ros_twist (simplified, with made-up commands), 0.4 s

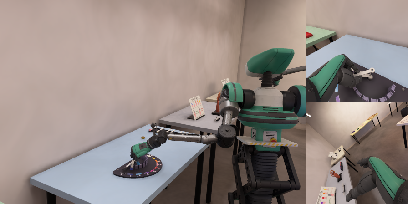R 478 -175 474, 85 40 -34, 38 -92 -12, 96, tips 15 -12 123, 21 106 124, 4 106 125, -13 107 122, -28 104 102. L -103 755 70, 52 20 -83, 33 -94 -2, 1, tips 16 -35 125, 16 -57 126, 7 -44 70, -10 -41 61, -22 -40 56. Base. Camera -1498 676 677, 98 0 -20, 0 -100 4

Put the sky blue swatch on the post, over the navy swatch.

right_twist: {linear: {x: 0.000, y: 0.000, z: 0.000}, angular: {x: 0.00, y: 0.00, z: 0.00}}
right_gripper: {position: 0.096}
right_thumb: {thumb_x: 0.000, thumb_y: 0.000, thumb_z: 0.000}
right_index: {index_x: 0.000, index_y: 0.000, index_z: 0.000}
right_middle: {middle_x: 0.000, middle_y: 0.000, middle_z: 0.000}
right_ring: {ring_x: 0.000, ring_y: 0.000, ring_z: 0.000}
right_little: {little_x: 0.000, little_y: 0.000, little_z: 0.000}
left_twist: {linear: {x: -0.001, y: -0.002, z: -0.003}, angular: {x: 0.00, y: 0.00, z: 0.00}}
left_gripper: {position: 0.000}
left_thumb: {thumb_x: 0.000, thumb_y: 0.000, thumb_z: 0.000}
left_index: {index_x: 0.000, index_y: 0.000, index_z: 0.000}
left_middle: {middle_x: 0.000, middle_y: 0.000, middle_z: 0.000}
left_ring: {ring_x: 0.000, ring_y: 0.000, ring_z: 0.000}
left_little: {little_x: 0.000, little_y: 0.000, little_z: 0.000}
cmd_vel: {linear: {x: 0.000, y: 0.000}, angular: {z: 0.000}}
